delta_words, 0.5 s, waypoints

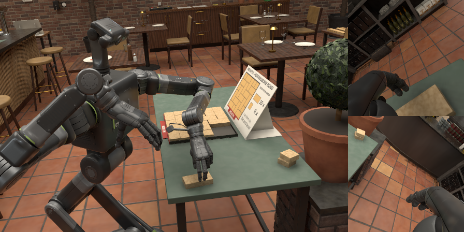R -134 435 803, 0 100 0, 100 0 -7, 96, tips 15 -12 123, 21 106 124, 4 106 125, -13 107 122, -28 104 102. L 49 730 1079, 0 100 0, -24 -1 97, 74, tips 15 -2 125, 24 -92 125, 6 -92 126, -10 -40 66, -21 -39 59. Base. Camera 783, -3 41 91, 100 7 0

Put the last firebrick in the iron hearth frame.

R away 1 L left 1 down 6 near 4 tipaway 0 close 1t500500500i500500500m500500500r500500500l500499499 B500500500
